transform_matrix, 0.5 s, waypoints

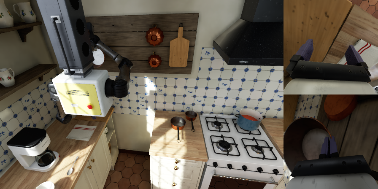R 524 181 793, 57 60 -56, 38 41 83, 3. L 419 243 79, 6 -12 -99, -97 -24 -3, 94. Base. Camera -822 -553 1178, 83 17 -53, 17 -98 -5
right matrix: -0.730 0.381 0.567 0.524 0.684 0.409 0.605 0.181 -0.001 0.829 -0.559 0.793; gripper: 0.003
left matrix: 0.230 -0.971 0.064 0.419 -0.964 -0.237 -0.122 0.243 0.133 -0.034 -0.990 0.079; gripper: 0.094
base: 0.000 0.000 0.000

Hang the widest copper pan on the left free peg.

right matrix: -0.685 0.395 0.613 0.565 0.729 0.383 0.567 0.216 -0.011 0.835 -0.550 0.800; gripper: 0.000
left matrix: 0.230 -0.971 0.065 0.419 -0.964 -0.237 -0.123 0.243 0.135 -0.034 -0.990 0.079
